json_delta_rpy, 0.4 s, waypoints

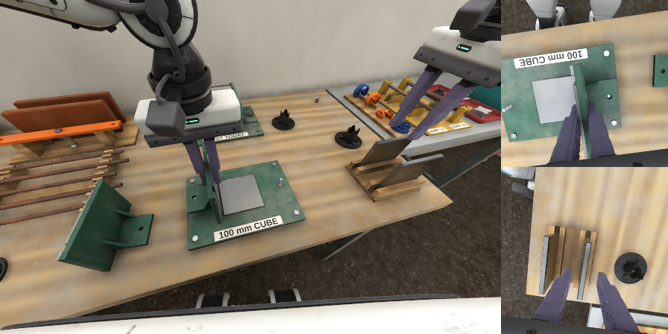R 439 -368 944, 0 0 -100, 98 20 0, 40. L 359 66 897, 0 0 -100, -21 98 0, 12. Base. Head -3 50. Camera 148 -4 1176, 64 -3 -77, -5 -100 0

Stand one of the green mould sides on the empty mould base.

{"right": {"position": {"x": -0.5, "y": -0.1, "z": 0.2}}, "left": {"position": {"x": -0.4, "y": -0.2, "z": -15.1}, "rotation": {"roll": 0.2, "pitch": 0.1, "yaw": -0.1}, "grip": 0.00}}
